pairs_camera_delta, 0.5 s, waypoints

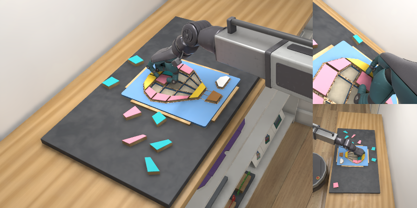R 22 -78 1252, 4 75 66, -83 -35 44, 12, tips 18 24 104, 17 70 106, 7 32 70, -8 29 64, -18 31 57. Base. Camera 830, -8 -73 -68

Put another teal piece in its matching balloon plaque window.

position x=+0 y=+0 z=+0 rotation rx=+0.0 ry=-0.5 rz=+0.0 grip=+4 thumb thumb_x=+0 thumb_y=-1 thumb_z=+0 index index_x=+0 index_y=+3 index_z=+0 middle middle_x=-1 middle_y=+4 middle_z=+15 ring ring_x=+0 ring_y=+2 ring_z=+9 little little_x=+0 little_y=+1 little_z=+11 | base forward=+0 left=+0 turn_left=+0.0
